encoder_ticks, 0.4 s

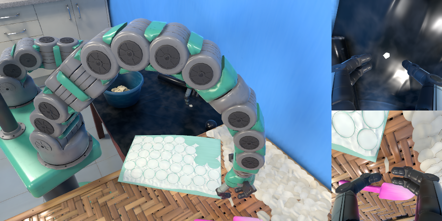R joints 61 16 -3 22 6 15 -27, 361 -722 64, 0 0 -100, 82 -57 0, 19, tips 0 -19 130, 12 17 131, -12 17 131. L joints -26 32 -7 -5 -2 35 51, 698 -269 48, 0 0 -100, -98 -19 0, 66, tips 0 42 141, 12 -41 142, -12 -41 143. Camera -96 -839 794, 55 52 -65, 69 -72 0
2744,2224,2017,2302,2113,2216,1745,19,0,-19,130,12,17,131,-12,17,131,1752,2413,1964,1992,2031,2441,2633,66,0,42,141,12,-41,142,-12,-41,143

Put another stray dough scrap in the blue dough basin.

2744,2226,2017,2302,2113,2214,1745,19,0,-19,130,12,17,130,-12,17,130,1738,2407,1974,2003,2036,2431,2628,56,0,36,134,12,-33,133,-12,-34,134
